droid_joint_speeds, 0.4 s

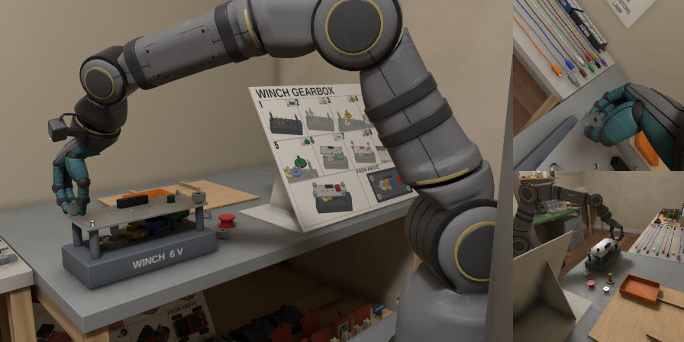R joints -50 21 -21 86 -10 42 31, 515 267 99, -3 0 -100, 99 13 -3, 15, tips 12 26 104, 20 54 105, 5 52 105. Torso joints 388. Base. Camera -160 508 290, 73 -65 -20, -67 -75 -1

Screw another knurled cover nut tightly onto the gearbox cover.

[-0.12, 0.67, -0.27, -0.91, 0.05, 1.18, 1.32, 1.00, 0.000, -0.006, 0.002, 0.000, 0.000, 0.000, 0.001, 0.003, 0.001, 0.000, 0.000, 0.000, 0.000]
